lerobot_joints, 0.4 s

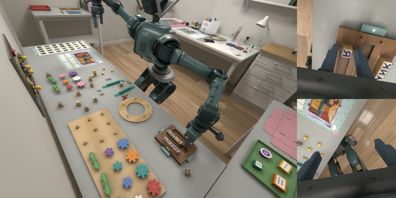R joints 134 72 -99 115 -63 114 -102, 331 -331 282, 0 -1 -100, -51 -86 1, 110. L joints 103 128 -100 94 82 -90 71, 121 665 36, 1 0 -100, 97 25 0, 34. Torso joints 312. Base. Camera 517 865 598, -40 -64 -66, -90 42 13
{"right_j1.pos": 133.8, "right_j2.pos": 72.2, "right_j3.pos": -99.3, "right_j4.pos": 115.0, "right_j5.pos": -63.0, "right_j6.pos": 113.6, "right_j7.pos": -102.1, "right_grip.pos": 100, "left_j1.pos": 103.1, "left_j2.pos": 128.2, "left_j3.pos": -100.4, "left_j4.pos": 94.3, "left_j5.pos": 82.2, "left_j6.pos": -90.4, "left_j7.pos": 71.4, "left_grip.pos": 31, "t1.pos": 312.1, "forward.pos": 0.0, "left.pos": 0.0, "turn_left.pos": 0.0}

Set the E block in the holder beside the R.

{"right_j1.pos": 133.8, "right_j2.pos": 72.2, "right_j3.pos": -99.3, "right_j4.pos": 115.0, "right_j5.pos": -63.0, "right_j6.pos": 113.6, "right_j7.pos": -102.1, "right_grip.pos": 100, "left_j1.pos": 101.3, "left_j2.pos": 128.1, "left_j3.pos": -94.6, "left_j4.pos": 95.6, "left_j5.pos": 83.8, "left_j6.pos": -94.7, "left_j7.pos": 72.0, "left_grip.pos": 31, "t1.pos": 312.2, "forward.pos": 0.0, "left.pos": 0.1, "turn_left.pos": 0.0}
